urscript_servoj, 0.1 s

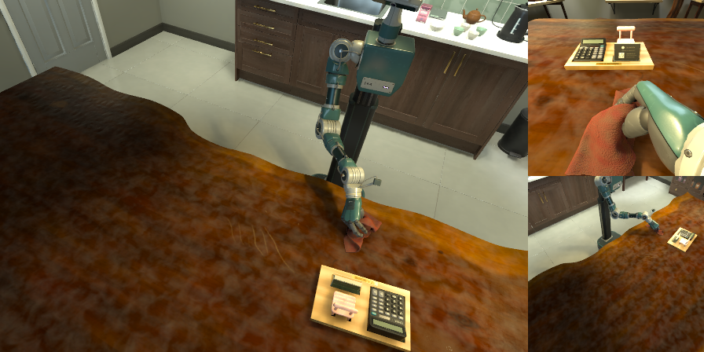R joints 25 -3 -27 74 3 -46 57, 646 96 788, 18 57 -80, 96 -28 2, 0, tips -10 42 118, 23 43 123, 8 58 128, -10 43 56, -22 42 51. Torso joints 712. Base. Camera 1499 -121 1840, -68 -16 -71, -29 95 7
servoj([0.4307, -0.0531, -0.4661, 1.2897, 0.0521, -0.8070, 1.0003])
rq_move(255)
set_thumb([-0.010, 0.042, 0.118])
set_index([0.023, 0.043, 0.123])
set_middle([0.008, 0.058, 0.128])
set_ring([-0.010, 0.043, 0.056])
set_little([-0.022, 0.042, 0.051])
set_torso([0.712])
set_base([0.000, 0.000, 0.0000])

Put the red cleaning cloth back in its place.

servoj([0.4398, -0.0590, -0.4668, 1.2744, 0.0537, -0.8026, 0.9986])
set_thumb([0.019, 0.083, 0.097])
set_index([0.016, 0.026, 0.113])
set_middle([0.004, 0.029, 0.110])
set_ring([-0.010, 0.042, 0.056])
set_little([-0.021, 0.041, 0.051])
set_base([0.000, 0.000, -0.0001])
